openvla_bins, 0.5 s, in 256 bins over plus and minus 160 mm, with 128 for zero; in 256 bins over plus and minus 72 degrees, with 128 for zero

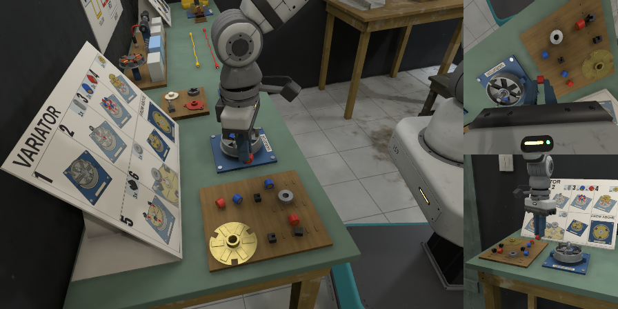R 27 -6 570, 9 75 65, -24 65 -72, 13. Camera 451, -9 -75 -66

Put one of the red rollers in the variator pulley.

134 82 187 129 134 134 0
